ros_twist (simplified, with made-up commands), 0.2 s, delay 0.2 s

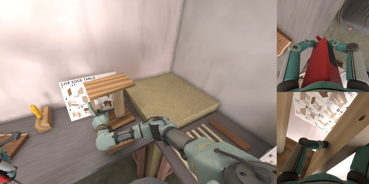R 685 -53 1028, 100 -8 0, 8 100 0, 90, tips 0 9 128, 63 40 143, -65 40 143. L 457 308 1080, 0 0 -100, -51 -86 0, 39, tips 0 25 145, 21 -16 146, -30 -10 146. Base. Head -27 36. Camera 106 -39 1549, 72 -37 -59, -46 -89 0

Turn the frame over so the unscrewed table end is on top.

right_twist: {linear: {x: 0.000, y: -0.006, z: 0.027}, angular: {x: 0.15, y: 0.01, z: 0.01}}
right_gripper: {position: 0.088}
right_thumb: {thumb_x: 0.000, thumb_y: 0.000, thumb_z: 0.000}
right_index: {index_x: 0.000, index_y: 0.000, index_z: 0.000}
right_middle: {middle_x: 0.000, middle_y: 0.000, middle_z: 0.000}
left_twist: {linear: {x: 0.000, y: 0.000, z: 0.000}, angular: {x: 0.00, y: 0.00, z: 0.00}}
left_gripper: {position: 0.025}
left_thumb: {thumb_x: 0.000, thumb_y: 0.000, thumb_z: 0.000}
left_index: {index_x: 0.000, index_y: 0.000, index_z: 0.000}
left_middle: {middle_x: 0.000, middle_y: 0.000, middle_z: 0.000}
cmd_vel: {linear: {x: 0.000, y: 0.000}, angular: {z: 0.00}}
head: {pan: 0.00, tilt: 0.00}
